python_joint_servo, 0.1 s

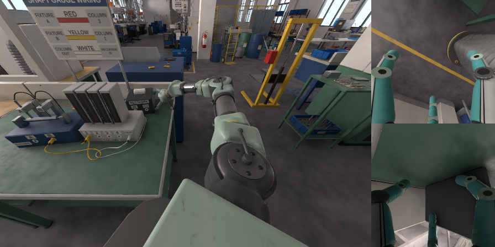R joints 95 73 -112 68 97 -26 -42, 619 -653 48, 77 -14 -63, 48 78 41, 104, tips 0 -60 147, 58 23 145, -51 28 147. L joints 125 65 -104 112 -115 126 -88, 398 352 199, 0 0 -100, 0 -100 0, 142, tips 0 82 147, 71 -41 147, -71 -41 147. Torso joints 298. Base. Head -60 40. Camera 63 -78 492, 38 -66 -64, -87 -50 0
right.servo_j([1.652, 1.273, -1.963, 1.187, 1.691, -0.461, -0.728])
right.gripper.move(0.104)
right.move_thumb(0.000, -0.060, 0.147)
right.move_index(0.058, 0.023, 0.145)
right.move_middle(-0.051, 0.028, 0.147)
left.servo_j([2.178, 1.132, -1.810, 1.949, -1.999, 2.208, -1.530])
left.gripper.move(0.142)
left.move_thumb(0.000, 0.082, 0.147)
left.move_index(0.071, -0.041, 0.147)
left.move_middle(-0.071, -0.041, 0.147)
torso.move(0.298)
base.move(0.000, 0.000, 0.000)
head.move(-1.046, 0.698)

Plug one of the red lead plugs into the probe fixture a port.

right.servo_j([1.653, 1.245, -1.971, 1.181, 1.645, -0.433, -0.644])
right.gripper.move(0.126)
right.move_thumb(0.000, -0.059, 0.147)
right.move_index(0.064, 0.061, 0.139)
right.move_middle(-0.053, 0.035, 0.147)
left.servo_j([2.176, 1.133, -1.811, 1.946, -1.999, 2.206, -1.534])
